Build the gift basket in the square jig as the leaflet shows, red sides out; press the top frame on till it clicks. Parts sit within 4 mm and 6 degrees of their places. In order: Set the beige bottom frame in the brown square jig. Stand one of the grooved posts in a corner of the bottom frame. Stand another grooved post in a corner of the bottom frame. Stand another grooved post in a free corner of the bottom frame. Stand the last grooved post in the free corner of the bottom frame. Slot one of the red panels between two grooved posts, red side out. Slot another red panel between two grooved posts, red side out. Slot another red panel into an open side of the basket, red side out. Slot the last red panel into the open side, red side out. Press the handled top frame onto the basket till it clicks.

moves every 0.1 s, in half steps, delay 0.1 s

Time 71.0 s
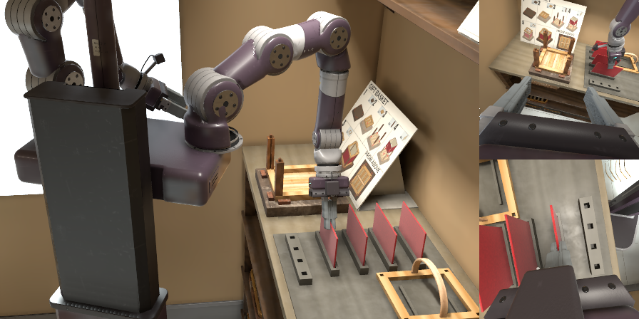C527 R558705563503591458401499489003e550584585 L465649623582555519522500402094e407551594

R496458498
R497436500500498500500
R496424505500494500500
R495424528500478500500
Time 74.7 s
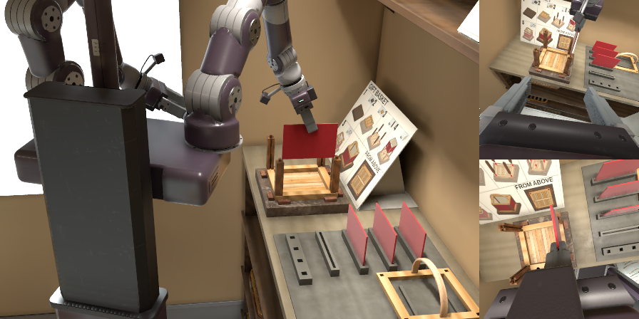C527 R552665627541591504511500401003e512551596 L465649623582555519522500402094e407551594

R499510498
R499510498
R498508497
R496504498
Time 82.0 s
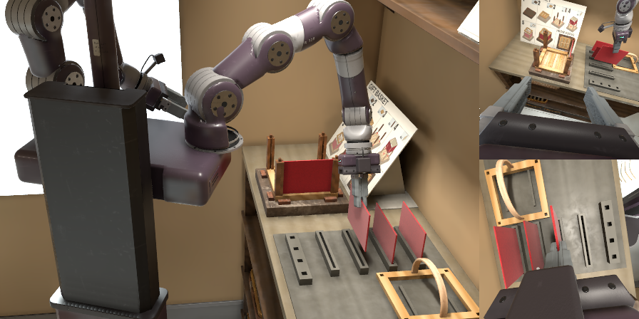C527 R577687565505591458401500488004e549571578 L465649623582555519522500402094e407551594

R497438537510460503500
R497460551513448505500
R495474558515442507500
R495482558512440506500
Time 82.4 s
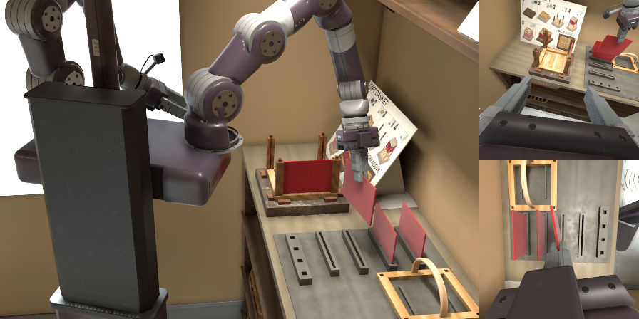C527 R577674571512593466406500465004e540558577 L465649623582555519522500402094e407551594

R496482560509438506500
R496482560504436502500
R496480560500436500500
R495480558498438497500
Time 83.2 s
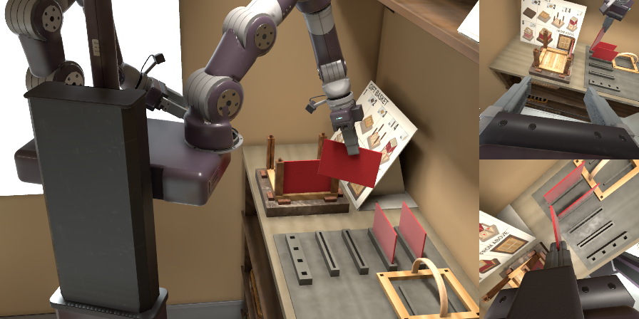C527 R577666597532594489470500405004e530552582 L465649623582555519522500402094e407551594

R495480558501438487500
R496478560501438484500
R495478562503438483500e484494499
R494478563507438485500e485498493 Le501500502
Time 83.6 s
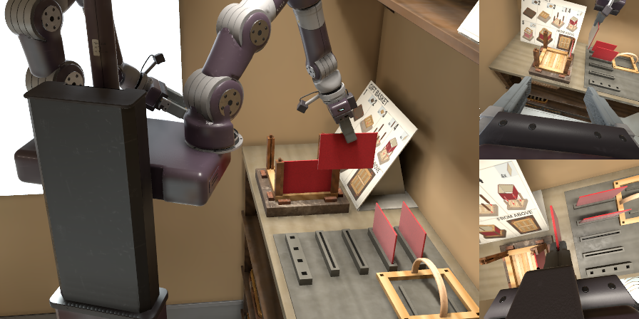C527 R576663609542590506514499401004e525550583 L465649623582555519522500402094e407551594

R493478562508440487500
R493480556507446490500
R492482547505452494500
R491486543504454495500
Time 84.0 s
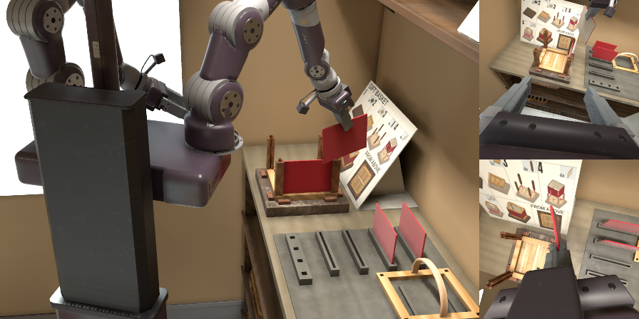C527 R575659622543586528554500416004e522551581 L465649624582555519522500402094e407551594

R490488549503448498500
R487490554502442499500
R483492559500436500500e506548498
R485498562497434502500e530530521 Le503498505
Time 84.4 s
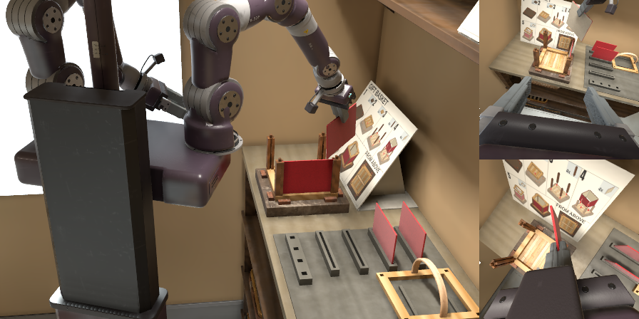C527 R573658632532585543581500441004e515563573 L465649623582555519522500402094e407551594

R487504561493436505500
R488508555489440505500
R488506548487444502500
R487506541488450501500e521516527 Le497502492
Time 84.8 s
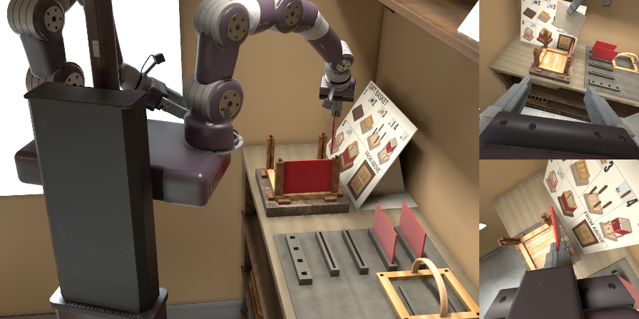C527 R570659646505589546599501488004e524571581 L465649624582555519522500402094e407551595

R489502530493464500500
R494500516496478501500
hold
R497498500
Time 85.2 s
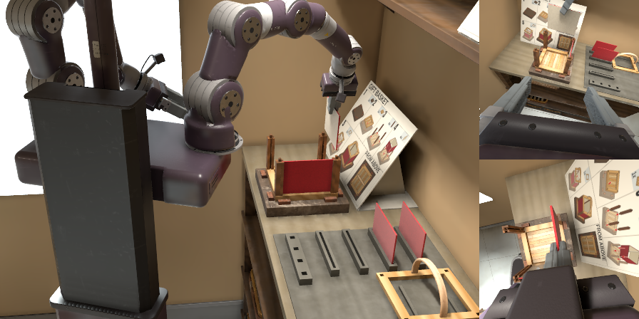C527 R569660651495591541599501510004e527574586 L465649623582555519522500402094e407551594

hold
hold
hold
R497500500
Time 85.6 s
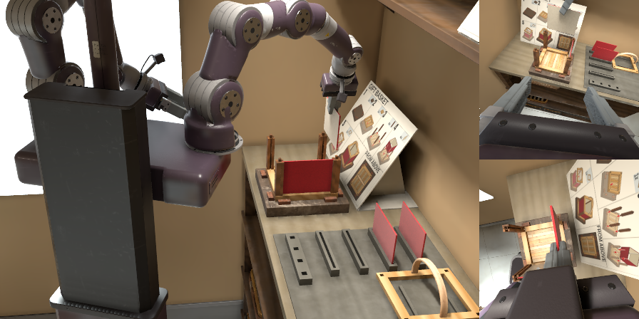C527 R569660651495591541599501511004e527574586 L465649623582555519522500402094e407551594

R497504500
R497508500500500497500
R496508498
R496508498
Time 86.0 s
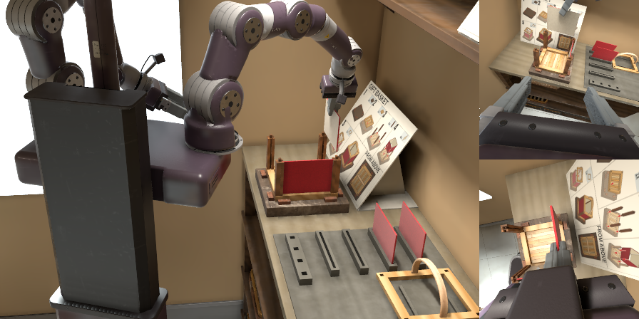C527 R569662652495591541599500511004e527575586 L465649623582555519522500402094e407551594

R498508497
R498510497
R499510498
R497510500
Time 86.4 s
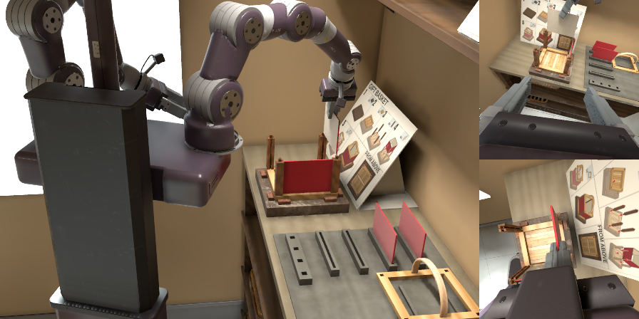C527 R569665651496591541599500511004e528577587 L465649623582555519522500402094e407551594

R497508500
R496508498
R496508498
R498510497
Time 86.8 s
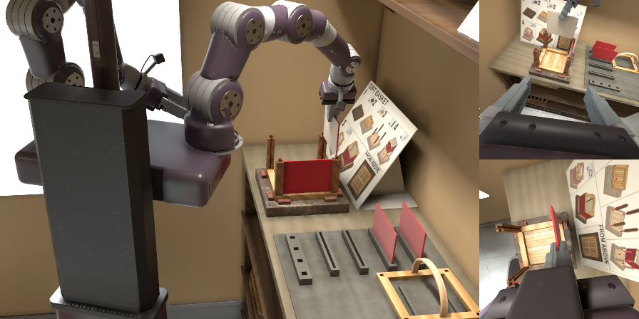C527 R569667651496591541599500511004e528578587 L465649623582555519522500402094e407551594

R499508498
hold
hold
hold
R496514498
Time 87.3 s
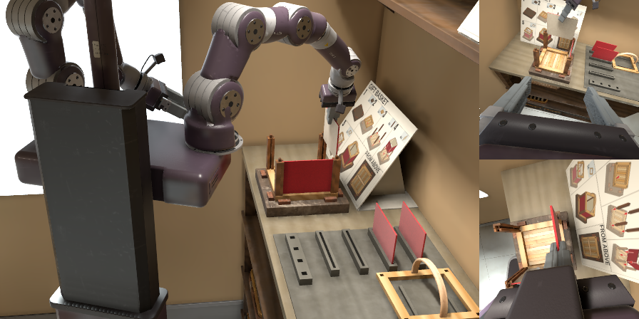C527 R569668652496591541599500511004e528579587 L465649623582555519522500402094e407551594

R496534498
R499548498
R499550498
R499552498
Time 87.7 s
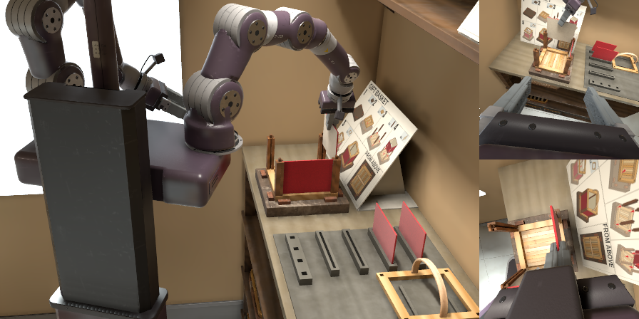C527 R569675651495591541599500511004e530583589 L465649623582555519522500402094e407551594

R498552497
R499552498
R499550498
R497542500
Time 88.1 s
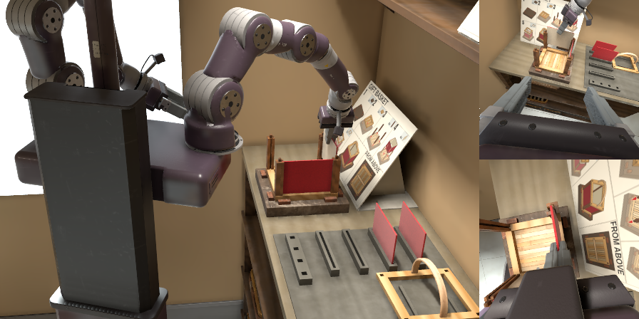C527 R569686651495591541599500511004e531591590 L465649623582555519522500402094e407551594

R497532500
R498516497
R498504497
hold
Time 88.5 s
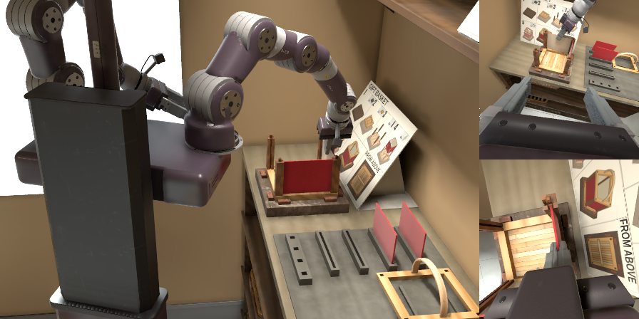C527 R569694651495591541599500511004e532596591 L465649623582555519522500402094e407551594

hold
R499498498500500500522
hold
hold
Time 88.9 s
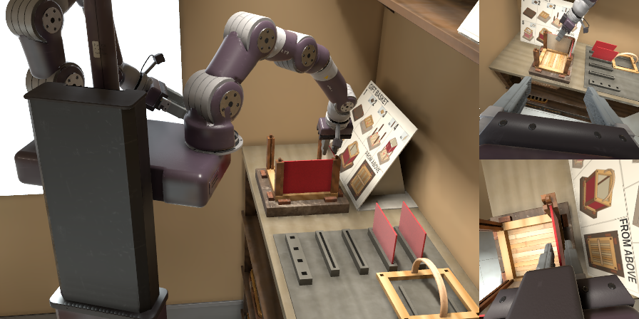C527 R569694651495591541599500511026e533596591 L465649623582555519522500402094e407551594

hold
R497484492
R499462481
R505446462
R513442439e496456456 Le501500502
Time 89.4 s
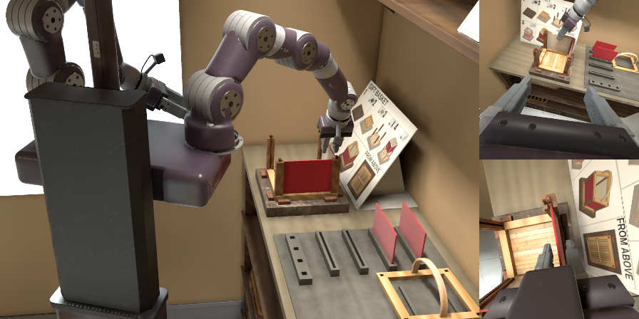C527 R569691650496591541599500511026e532593590 L465649624582555519522500402094e407551594

R521450419
R527462407
R531478399
R532494396
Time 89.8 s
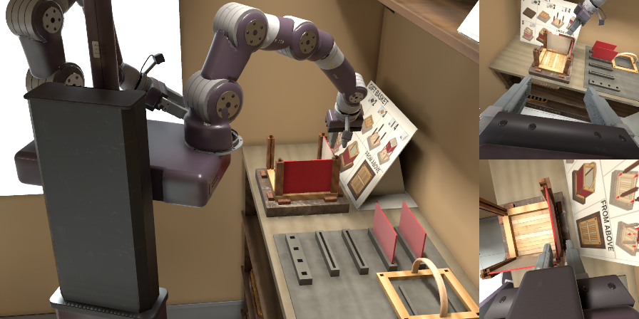C527 R573681635496591542599500511026e531584580 L465649623582555519522500402094e407551594

R533506395
R533514395
R533522395
R532526396
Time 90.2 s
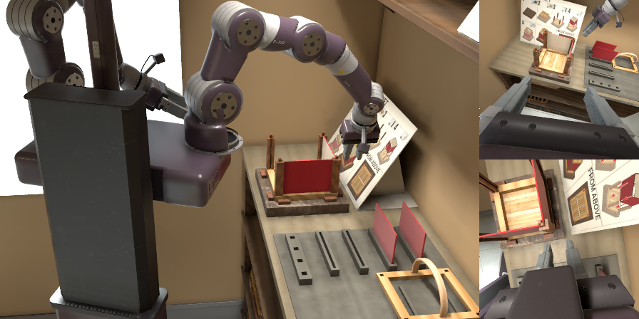C527 R580681614495591542599500511026e535583569 L465649623582555519522500402094e407551594

R530528397499500498500
R530528397
R532528396
R532530396
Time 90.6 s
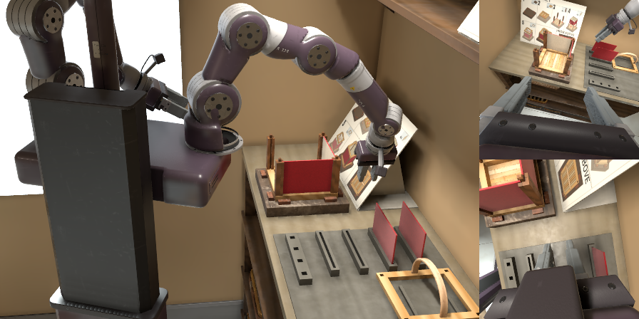C527 R588687591495591542599500511026e541588556 L465649623582555519522500402094e407551594

R530530400
R528528409e534524451
R524524424e535516460
R517516444e526510471 Le502498499
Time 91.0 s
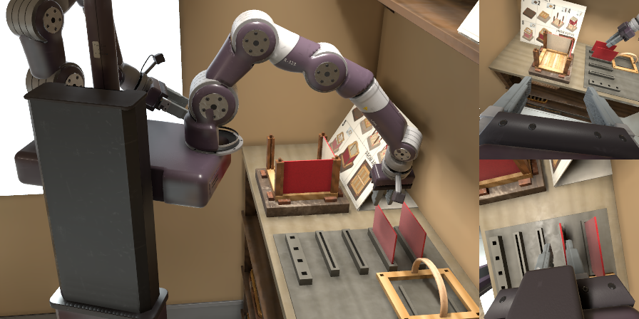C527 R594693571495590542599500511026e547593546 L465649623582555519522500402094e407551595

R507510468
R501502487
hold
hold
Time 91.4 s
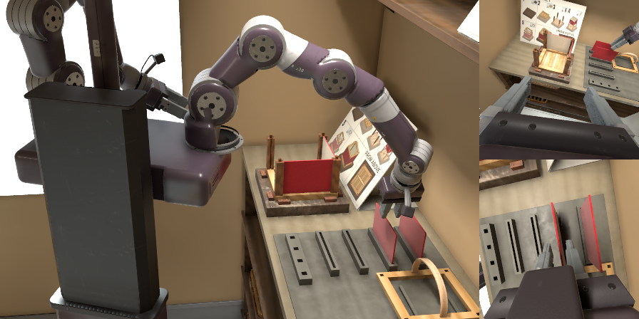C527 R596695566495591542599500511026e549594544 L465649623582555519522500402094e407551594

hold
hold
R497512507
R495526513501500502500
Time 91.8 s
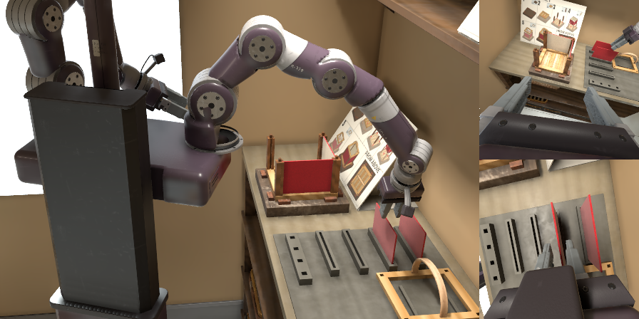C527 R595696566496591542599500511026e549595544 L465649623582555519522500402094e407551594

R493536517
R496536518
R496532515
R497522512
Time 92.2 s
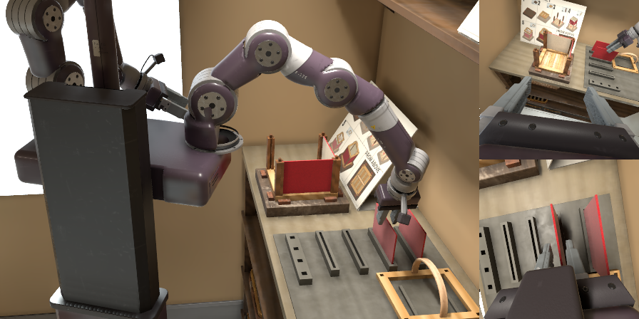C527 R595703569495591542599501511026e550600546 L465649623582555519522500402094e407551594

R496510505
hold
hold
R499498498502500499474
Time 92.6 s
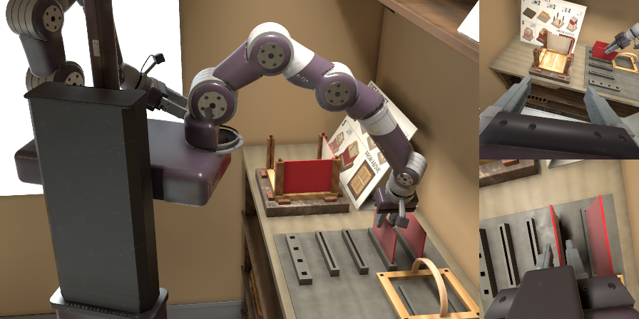C527 R595706570495591542599501511026e550602547 L465649623582555519522500402094e407551594

hold
R497498500500500500500
hold
hold
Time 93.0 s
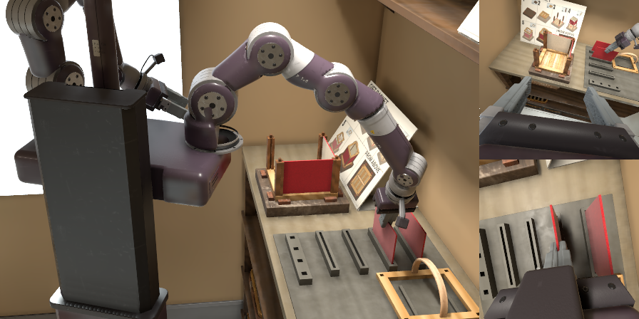C527 R595706570495590543599500511004e550602546 L465649623582555519522500402094e407551594

hold
R498478501
R498454501
R497430502
R493416510503504500500
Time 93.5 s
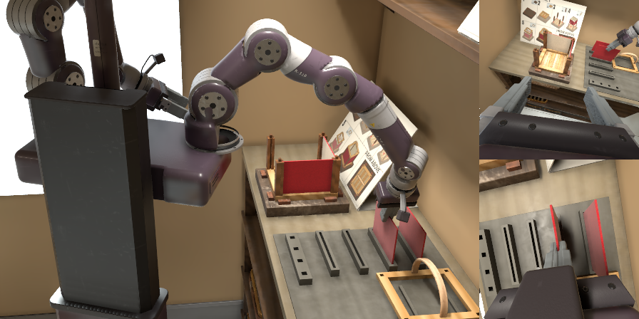C527 R595700570495590542599500511004e550599547 L465649623582555519522500402094e407551594

R481412536506516501500
R468416562508526501500
R460422578508532501500
R459426583510534500500
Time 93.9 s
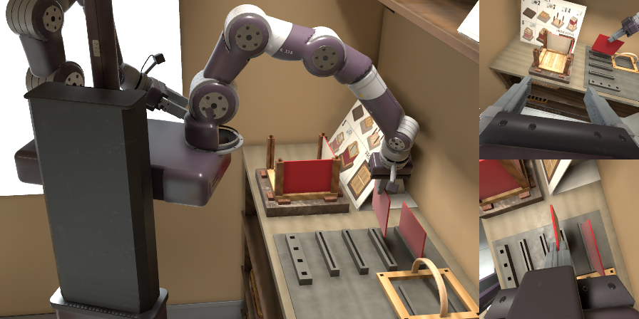C527 R591683579502589546600499498004e543584549 L465649623582555519522500402094e407551594

R458434586510536500500
R455440589507540500500
R455448591506542501500
R453454593506542501500
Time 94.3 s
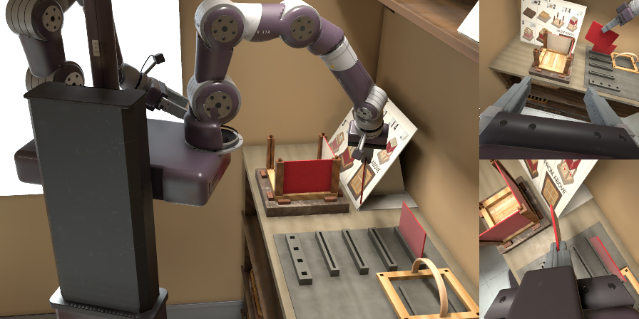C527 R583670597516587547595499470004e529571557 L465649623582555519522500402094e407551594

R451460594504542499500
R450462595504542499500
R451466596503542500500
R451472596501544502500
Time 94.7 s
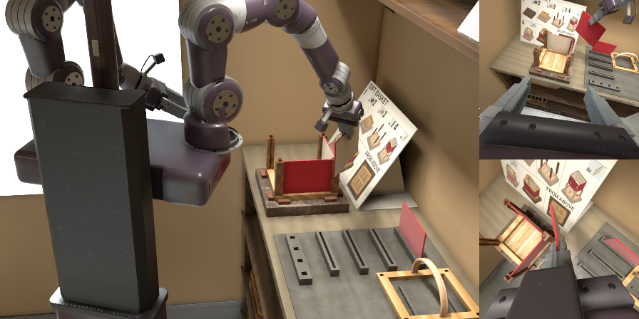C527 R573661619532586541579500439004e517560569 L465649623582555519522500402094e407551594

R453476595501544502500
R454478594500542500500
R454480594498542501500e480480593
R450484595500544503500
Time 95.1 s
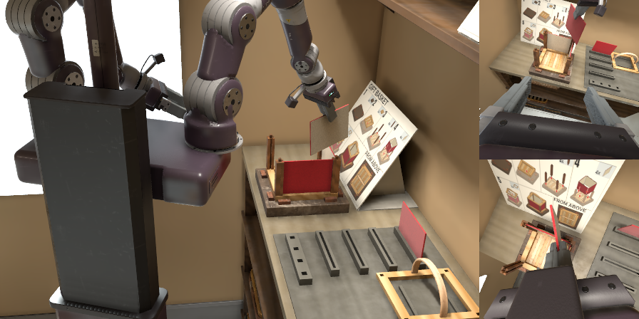C527 R565658636541586530560499420004e517552585 L465649623582555519522500402094e407551594

R444490597499546506500
R440500595499548508500
R445508588498544511500
R452512581500538510500
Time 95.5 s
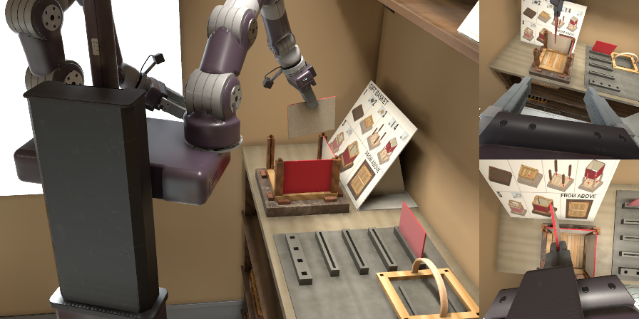C527 R554657656545588513530499405004e509556602 L465649623582555519522500402094e407551594

R463512561500528507500
R473506539502520506500
R487500517
R495498503501504502500
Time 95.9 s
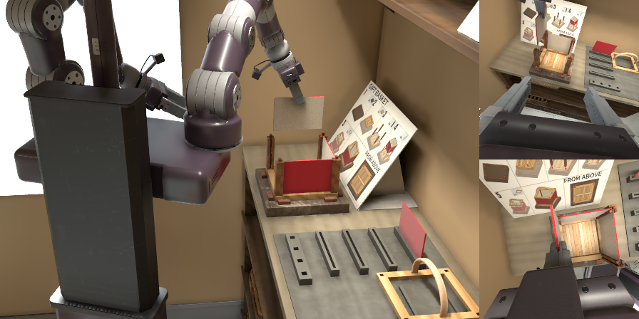C527 R547660668542591504512499401004e506566612 L465649624582555519522500402094e407551594

hold
hold
hold
hold
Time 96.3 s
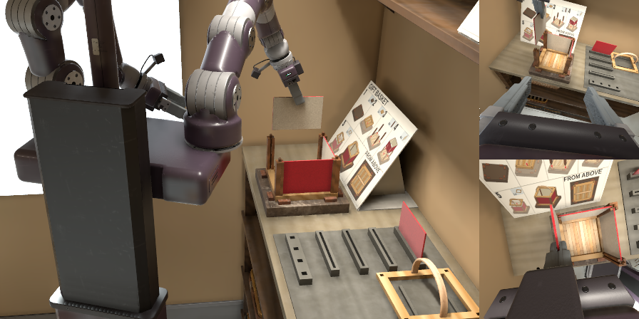C527 R547660668542591504511499401004e506567612 L465649623582555519522500402094e407551594

hold
R500496497
R502496496
hold
hold
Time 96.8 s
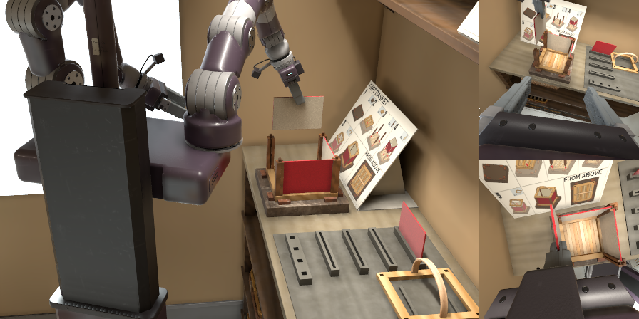C527 R548660668542591504511499401004e506567612 L465649623582555519522500402094e407551594

hold
R497500500
R499504498
R499508498
R499510498500500497500
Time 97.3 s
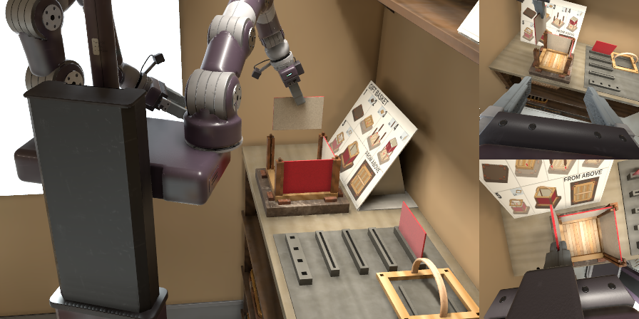C527 R548661668542591504511499401004e506567613 L465649623582555519522500402094e407551594

R499510498
R499510498
R499508498
R499510498
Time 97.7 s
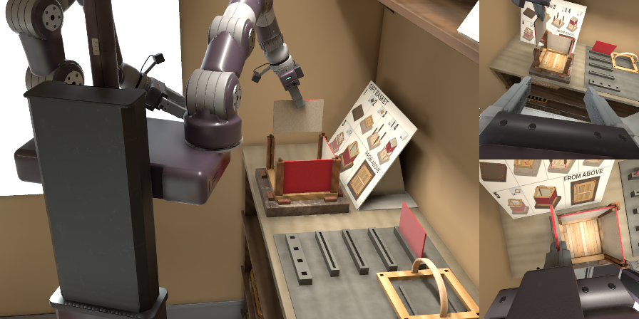C527 R548663668543590504511499401004e506569613 L465649623582555519522500402094e407551594

R499510498
R499510498
R499508498
R498508497
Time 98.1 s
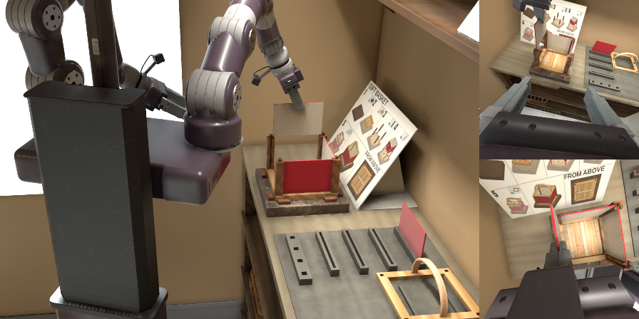C527 R548666669543590504511499401004e506570614 L465649623582555519522500402094e407551594

R498508497
R499510498
R499508498
hold
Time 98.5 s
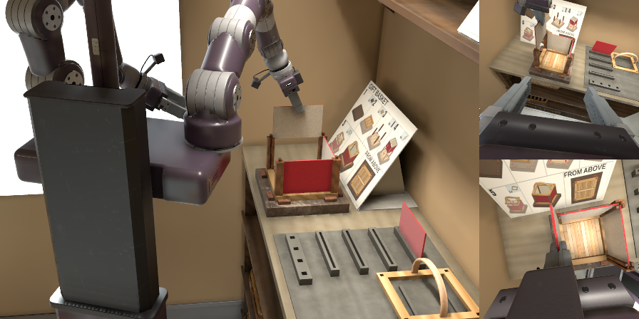C527 R548668669543590504511499401004e506571615 L465649623582555519522500402094e407551594

hold
hold
R500516497
R500534497
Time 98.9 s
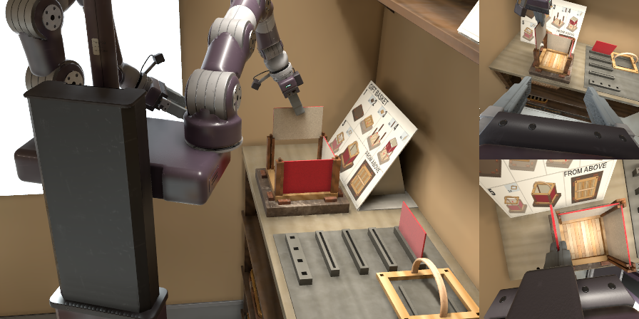C527 R548669669543590504511499401004e506572615 L465649623582555519522500402094e407551594

R499548498
R499550498
R499552498
R499552498
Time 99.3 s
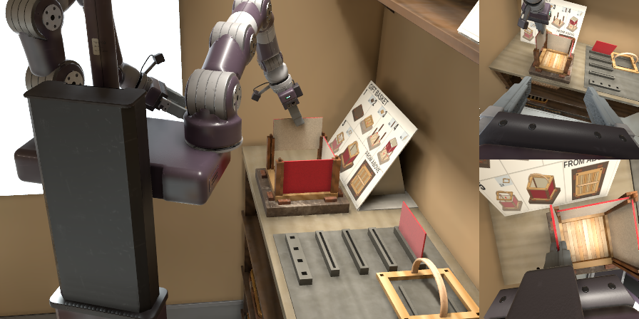C527 R548679668543590504511499401004e507578618 L465649624582555519522500402094e407551594

R498552497
R499550498
R499544498
R499534498
